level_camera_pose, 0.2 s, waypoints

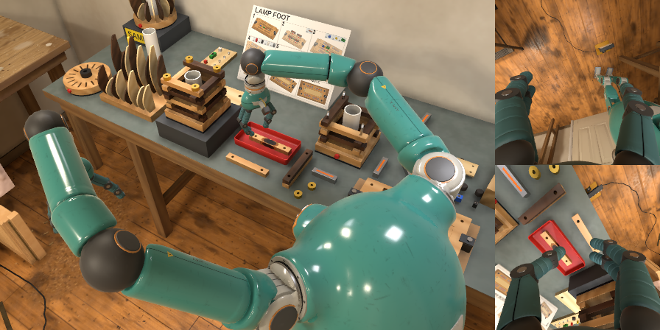R -16 914 1027, 2 100 0, -90 1 -44, 36, tips 0 -27 146, 12 27 147, -12 26 146. L -392 754 601, 0 100 1, 84 -1 54, 126, tips 0 75 145, 12 -74 147, -12 -74 147. Base. Camera 1112, -4 73 69, 100 5 0
R496729507502600500410501456036t500500500i500500500m500500500 L402689400500600501584499554126t500500500i500500500m500500500 B500500500

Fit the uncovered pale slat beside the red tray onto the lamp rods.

R494740506501600500421501438037i500499500
